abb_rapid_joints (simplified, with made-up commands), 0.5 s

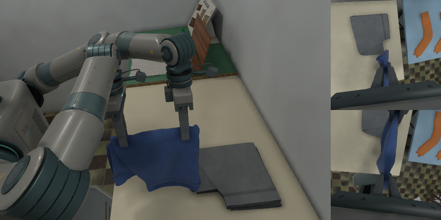R joints 126 37 -94 116 123 -103 86, 454 -191 294, -2 -17 -99, -13 -98 17, 15. L joints 115 -17 -94 38 -60 94 49, 639 -217 294, -2 -17 -99, -13 -98 17, 13. Torso joints 568. Base. Camera 537 -702 810, 8 76 -64, 98 -19 -10
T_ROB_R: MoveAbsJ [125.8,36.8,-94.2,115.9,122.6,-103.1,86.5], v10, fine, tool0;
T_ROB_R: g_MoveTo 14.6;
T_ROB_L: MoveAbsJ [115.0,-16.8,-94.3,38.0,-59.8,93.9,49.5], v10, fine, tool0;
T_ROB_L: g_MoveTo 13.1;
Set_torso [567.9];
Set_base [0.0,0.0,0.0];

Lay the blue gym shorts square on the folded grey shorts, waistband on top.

T_ROB_R: MoveAbsJ [125.7,36.9,-94.2,115.8,122.5,-103.2,86.3], v200, fine, tool0;
T_ROB_R: g_MoveTo 8.2;
T_ROB_L: MoveAbsJ [114.9,-17.1,-94.3,37.4,-59.8,94.0,49.1], v200, fine, tool0;
T_ROB_L: g_MoveTo 6.9;
Set_base [71.6,-49.7,-0.1];
